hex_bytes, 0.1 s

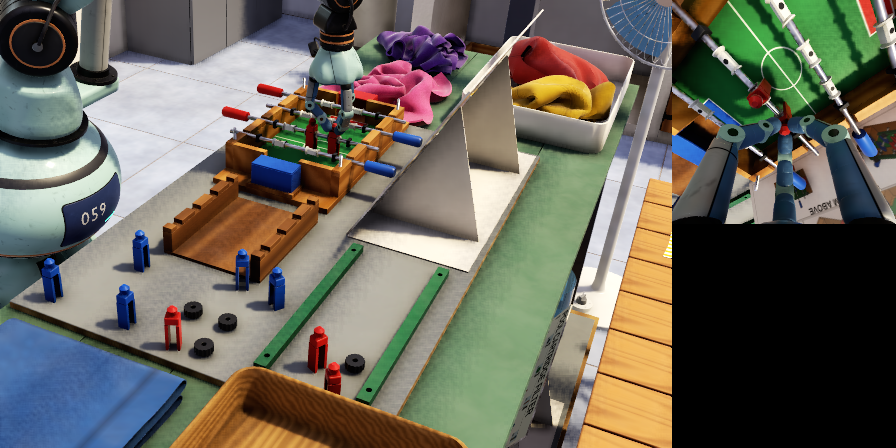R 38 627 1386, 4 100 0, 100 -4 -6, 10, tips 0 -13 146, 12 7 146, -10 7 147. Base. Camera 726, 3 52 85, 100 -6 0

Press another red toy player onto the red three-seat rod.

800800800800800800E2A8007E880281780A8027EC808802800800800
